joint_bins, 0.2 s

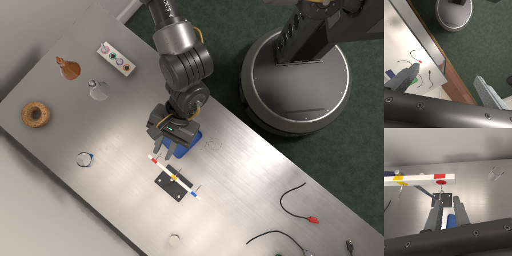R joints 41 111 -43 129 -59 -22 -33, 379 -632 226, 54 -35 -77, -54 -84 0, 22. L joints 168 -7 -129 82 -42 83 -171, 388 -5 543, 0 0 -100, 0 100 0, 110. Torso joints 751. Camera 451 -566 1143, -13 1 -99, 9 100 0

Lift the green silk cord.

128 126 126 125 131 127 125 0 128 128 128 128 128 128 128 255 128
